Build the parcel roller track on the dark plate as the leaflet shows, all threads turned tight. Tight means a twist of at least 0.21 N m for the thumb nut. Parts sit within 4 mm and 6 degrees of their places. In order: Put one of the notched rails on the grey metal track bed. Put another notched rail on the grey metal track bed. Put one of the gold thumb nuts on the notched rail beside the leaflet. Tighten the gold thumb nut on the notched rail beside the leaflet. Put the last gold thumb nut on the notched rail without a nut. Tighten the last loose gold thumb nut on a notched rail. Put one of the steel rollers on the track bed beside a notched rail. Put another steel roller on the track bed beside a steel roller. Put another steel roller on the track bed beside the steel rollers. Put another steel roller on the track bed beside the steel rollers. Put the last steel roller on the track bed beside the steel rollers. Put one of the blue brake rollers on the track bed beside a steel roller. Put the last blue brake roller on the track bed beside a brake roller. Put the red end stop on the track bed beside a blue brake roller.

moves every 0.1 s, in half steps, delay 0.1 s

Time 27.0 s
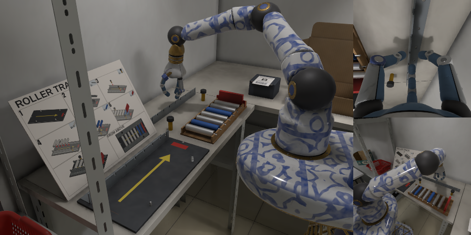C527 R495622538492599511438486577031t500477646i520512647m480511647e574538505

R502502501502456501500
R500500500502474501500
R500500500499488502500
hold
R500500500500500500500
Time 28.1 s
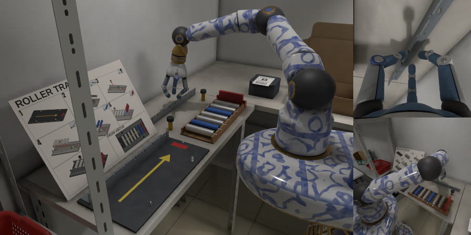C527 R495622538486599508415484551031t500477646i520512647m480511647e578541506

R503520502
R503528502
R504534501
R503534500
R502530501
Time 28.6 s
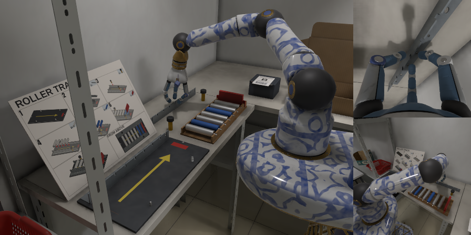C527 R496629539486599508415484551031t500477646i520512647m480511647e578544507

R502526501501498498500
R500520500
R498510499500500500500
R500502500
R500500500
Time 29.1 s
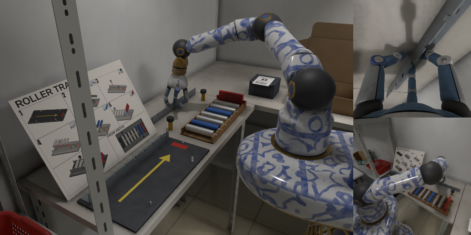C527 R496634539487599508415484550031t500477646i520512647m480511647e578547508

Rt500502501i498498500m503499500
Rt500504501i496497500m505497500
Rt500504500i496497500
Rt500506500i495497500m505497500
Rt500506500i495498500m505497500
Rt500505500i495498500m505497500
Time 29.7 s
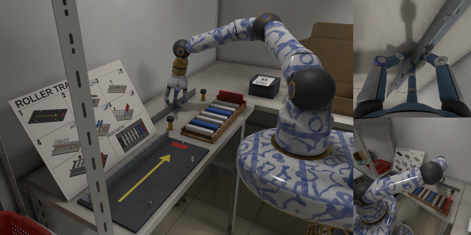C527 R496634539487599508415484550019t500482647i516509647m485508647e578547508

Rt500506500i495497500m505497500
Rt500506500i495497500m506497500
Rt500506500i495497500m506496499
Rt500506500i495496500m507496499
Rt500501499i494496499m506496498
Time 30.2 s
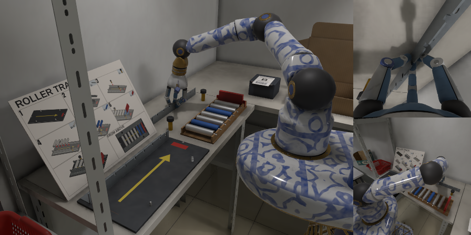C527 R496634539487599508415484550006t500490647i510507648m491506648e577547508

Rt500503499i497497498m503497498
Rt500510494i489492492m511491492
Rt500518490i481487485m520487485
Rt500522486i475484479m525483479
Ri476485481m524484480
hold
Ri477485481
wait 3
R500496500
hold
hold
R500486500
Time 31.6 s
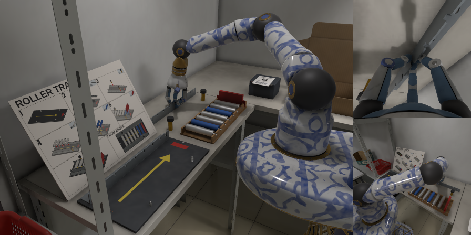C527 R496634539487599508415485550000t500492646i506505646m495505646e577547508

R500474500
R501456498
R501438498
R501428498
R504430495500496500500
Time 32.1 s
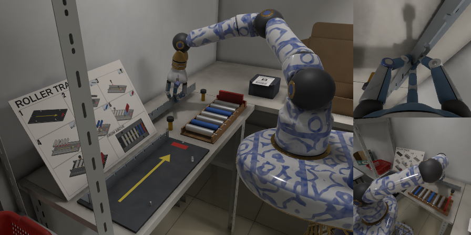C527 R496626539487599508415484550000t500492646i506505646m495505646e578543507

R512438491500486500500
R520450488500472500500
R530466485500460500500
R533480480498454499500
R536490480498452499500
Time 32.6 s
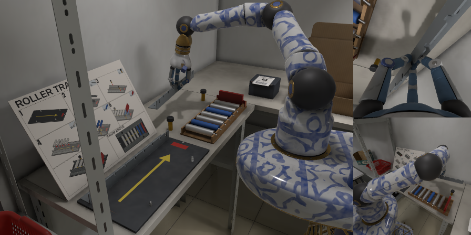C527 R500612536485599506407484533000t500492646i506505646m495505646e584537505

R536496480500450500500
R536498480500450500500
R536498480500450500500
R536498480498452499500
R536498480498452499500
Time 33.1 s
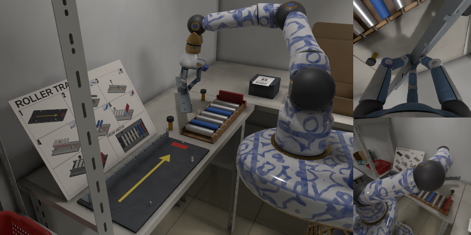C527 R510611531484599499402484487000t500492646i506505646m495505646e596538505

R534496479500450500500e533518503
R534496479500450500500
R533498477498452499500
R529498472498452499500e521496493
R526496470500450500500e516484490
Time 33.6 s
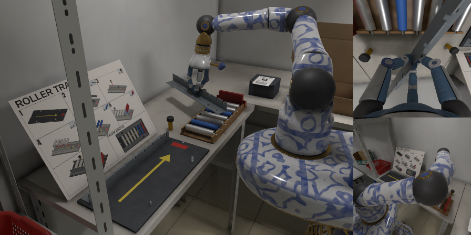C527 R519611525487599492418484445000t500492646i506505646m495505646e604542505

R526496467500450500500e515488491
R521498463498450499500e512500497
R518496458498452499500e510506500
R510496452500452500500
R506496447500450500500
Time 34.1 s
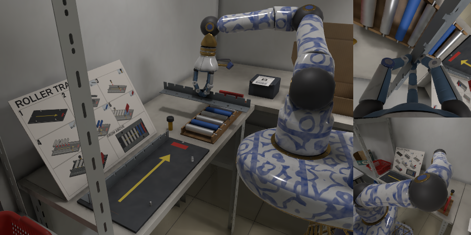C527 R525611515492599487452484414000t500492646i506505646m495505646e609540504

R503496441498450499500e492482494
R496496434498452499500e483474492
R486496423498452499500
R478496414500452500500
R470496405500454500500
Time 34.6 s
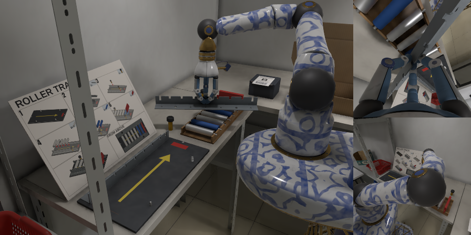C527 R525611497499599485497485401000t500492646i506505646m495505646e606537503

R463496398497456500500
R458496398497460500500
R457496400498462499500e418502507
R456496397498464499500
R456496397499464502500
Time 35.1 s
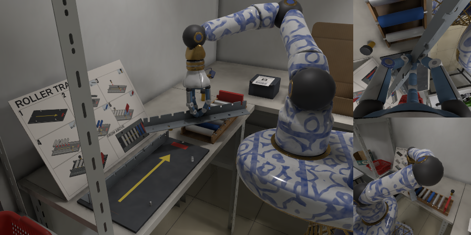C527 R516611471505599486536485408000t500492646i506505646m495505646e588536505

R456496397499462502500
R453496397497462500500
R453496397497464500500e394508473
R457494400499464502500e398510465
R460494402499464502500
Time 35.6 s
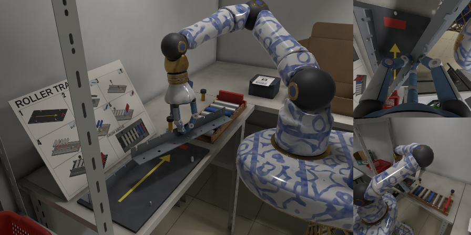C527 R504611443510599488566485426000t500492646i506505646m495505646e560536500

R460498408500466500500
R466506423500472500500
R474518442499478502500
R486532466499488502500
R492542484499494502500
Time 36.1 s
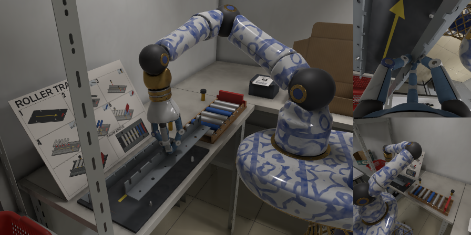C527 R494613421513599492584485448000t500492646i506505646m495505646e537538487

R497536495
R500522500e496506499
R502508501e501496498
R502500501e503494500
Re502498501
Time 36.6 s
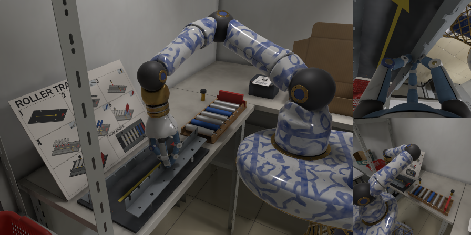C527 R493622418513599492586485451000t500492646i506505646m495505646e534541486

hold
hold
hold
hold
hold
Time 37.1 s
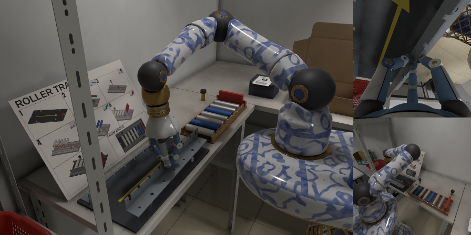C527 R493622418513599492586485450000t500492646i506505646m495505646e534541486

hold
hold
hold
R500498500498500499500
R499500502
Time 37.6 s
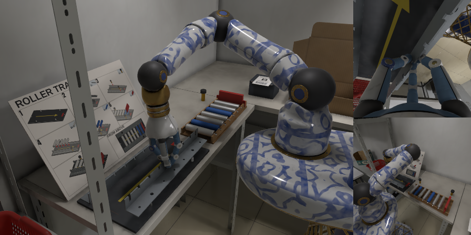C527 R493622418513599492586485450000t500492646i506505646m495505646e534541486

R497504500498502499500
R497506500498502496500
R499506502
R499506502498502499500
R499506502498502499500
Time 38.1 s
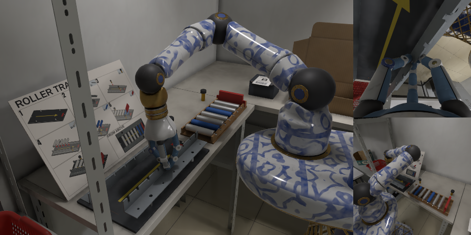C527 R493624419515598491585482450000t500492646i506505646m495505646e533543486

R497506500e498494496
R498506499498500499500e499486492
R500506500e499486492
R502506501e499490494
R500506500e498498496
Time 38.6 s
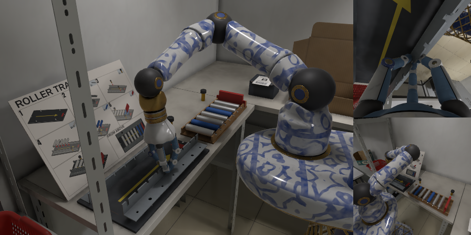C527 R493627419516598489584481450000t500492646i506505646m495505646e532542485

R500506500e497502498
R500506500
R503506500
R503506500
R500506500
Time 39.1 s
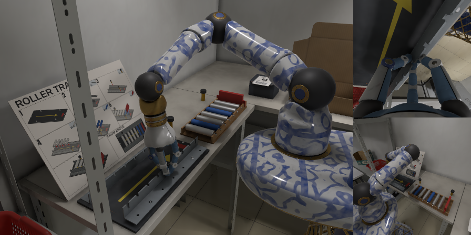C527 R493630418516598489584481450000t500492646i506505646m495505646e532542485

R500506500
R500502500
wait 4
R500498500
hold
hold
R502502501t500518489i480487484m520486483
Rt500505495i493494493m507493492
Rt500490499i508503499m491503499
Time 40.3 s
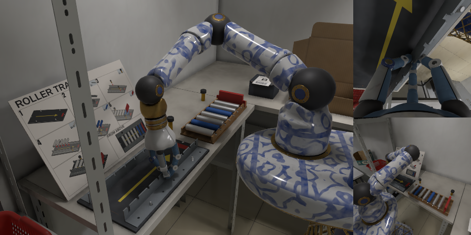C527 R493632418516598489584481450000t500492646i506505646m495505646e531543485

Rt500486501i514506501m485506501
Rt500485502
Rt500491501i510505502m489505502
Rt500497500m496502500
Ri502501500
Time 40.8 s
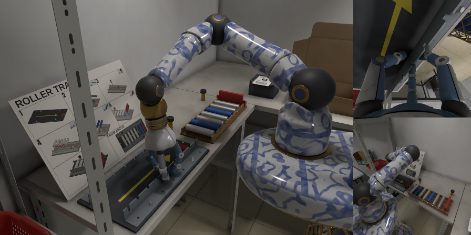C527 R493632418516598489584481450028t500477647i518511647m481511647e531543485

Rt500501500
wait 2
R500490500
R500476500
R500456500
R502440501500504500500
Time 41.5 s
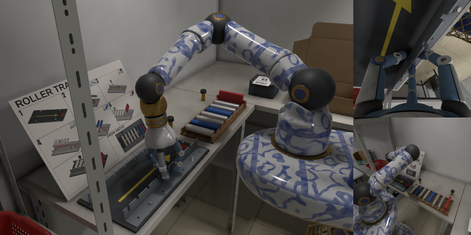C527 R493630419516598489584481450030t500477647i520512647m480511646e532542485

R510430510503514502500
R518428522508526503500t500497500i502501500m497502500
R525436533509536505500t500495500i504502500m496503500
R527450537511538506500
R521466529509530505500
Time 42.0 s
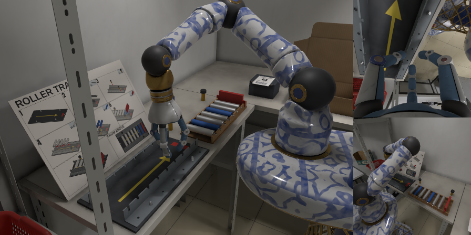C527 R496612423511599492574486434034t500475647i521513647m478513646e543529486

R512482517506520499500
R504492508503510500500
hold
hold
hold
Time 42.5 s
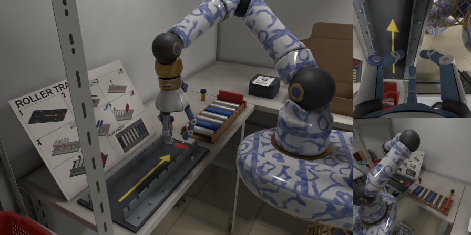C527 R499607428507600495562492422040t500472647i524514647m476514646e550522486

hold
R500496503500502500500
R500490510500508500500
R498478516500514503500
R496468525499522504500
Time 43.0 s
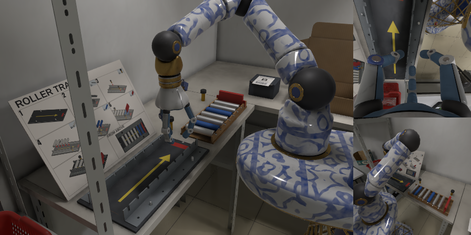C527 R499606429507600495559492420040t500472647i524514647m476514646e551522486

R497458533499530507500e551470499
R498448542498536509500e563460494
R500438546500544510500e574454487
R502434550500550510500e578450478
R507430549500554510500e582448467
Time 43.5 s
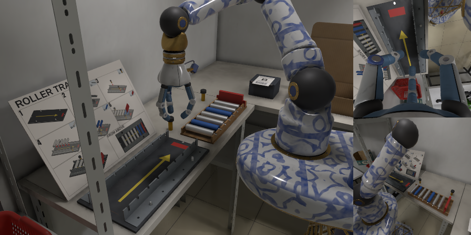C527 R498592440497600493530495405040t500472647i524514647m476514646e566513485

R510428549499558512500e583446456
R513432545501560511500e577448441
R512436543500564510500e568448426
R512440537500566510500e558450413
R511450534501566508500e542454404
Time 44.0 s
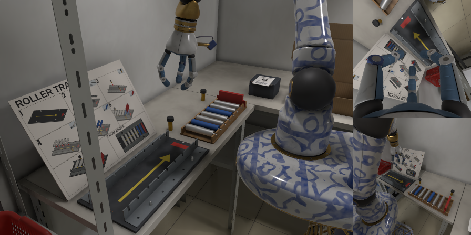C527 R500573453484599499473494404040t500472647i524514647m476514646e587499471

R508464529501566506500e522460400
R502478527499568504500e501466399
R497494526498568503500e482474402
R493508528497566500500e463482410
R488522531496566499500e446488422
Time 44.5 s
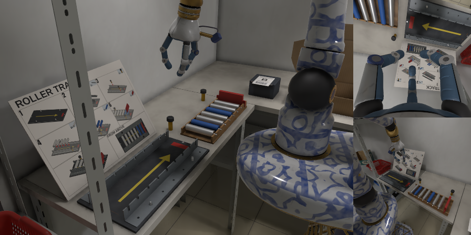C527 R502566461482598510421492439040t500472647i524514647m476514646e592489445

R488536534494564498500e436496439
R490546538492562497500
R491554541491560498500
R492560542491558498500e427512489
R498562542490554497500e432514505
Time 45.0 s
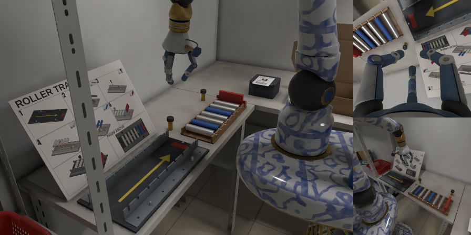C527 R499578470492599511400492495040t500472647i524514647m476514646e573488429

R501562544488550496500e435516515
R505560539490544497500e442518518
R506554535491540498500e454518523
R508546529491534498500e463516522
R506538522493526499500e471514521
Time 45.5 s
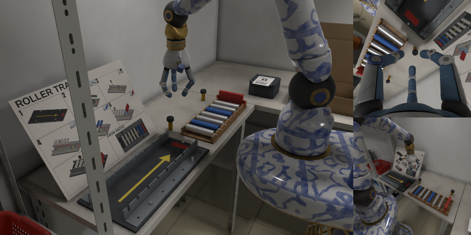C527 R500594480499600503408498538040t500472647i524514647m476514646e556493433

R505528517496520499500e482510516
R504518511498512499500
R502508504498506499500
hold
hold
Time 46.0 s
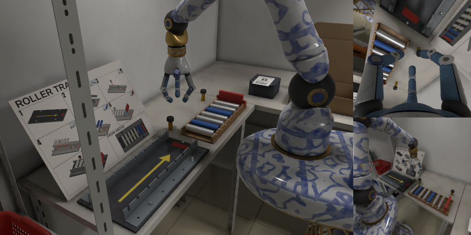C527 R501600483500600500414501551040t500472647i524514647m476514646e551495436

R496506505
R491518511
R480536522
R473548532500500503500
R471558533
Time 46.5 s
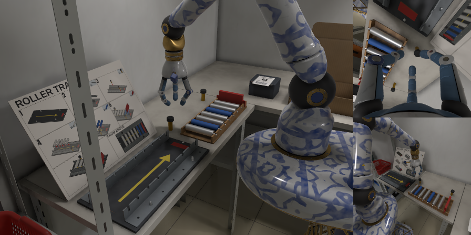C527 R498605487501600500414501551040t500472647i524514647m476514646e547498438

R474556530
R483544522
R491528511
R498512503
R500504500
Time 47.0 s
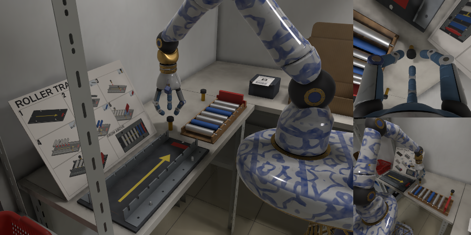C527 R493617493500600500414500551040t500472647i524514647m476514646e536506444

hold
hold
hold
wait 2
R503508502
R505518507
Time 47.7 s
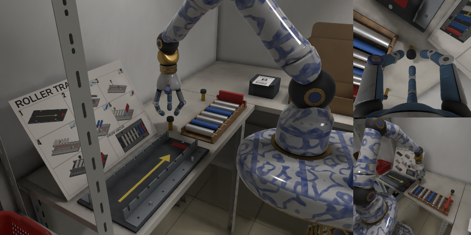C527 R493617493499600500414499551040t500472647i524514647m476514646e536506444

R505526507
R503530505501498498500
R503530502
R502522501500500500500
R502512501
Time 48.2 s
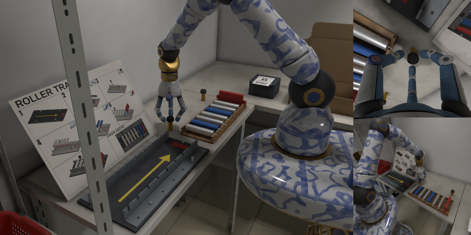C527 R494624494500600500413500550040t500472647i524514647m476514646e533509447

hold
hold
Rt500503500i497499500m502498500
Rt500505500i496497500m504497500
Rt500505500i496497500
Rt500505500i496497500m504498500
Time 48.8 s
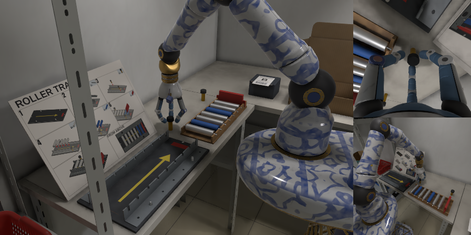C527 R494625494500600500413500550034t500475647i522512647m478513647e533510447

Rt500505500i495498500m504498500
Rt500505500i495498500m504498500
Rt500505500i495498500m504498500
Rt500503500i500500499m500500499
Rt500504498i493496496m507496497
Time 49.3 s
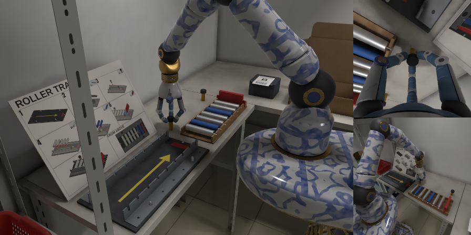C527 R494625494500600500413500550025t500481647i518510648m481511647e533510447

Rt500509495i486492492m513492493
Rt500512493i482489490m518490490
Ri483490491m517491491
hold
Rt500511495
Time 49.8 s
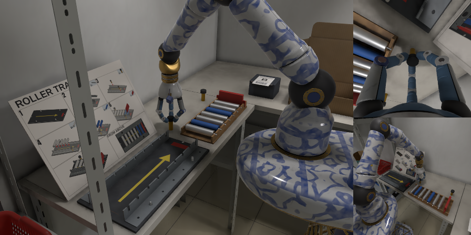C527 R494625494500600500413500550022t500483646i517509646m483510646e533510447

Ri483491491
R500498500
R500486500
R500470500
R498446499
R497426495500496500500
R489428479500480500500
